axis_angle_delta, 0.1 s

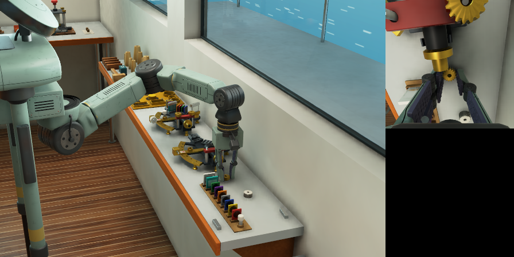R 669 -265 23, 0 0 -100, 98 -21 0, 23. Base. Camera -29 -1547 776, 38 84 -38, 91 -41 1

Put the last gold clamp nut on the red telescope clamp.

position: 0.0 0.0 0.3; gripper: 1.5
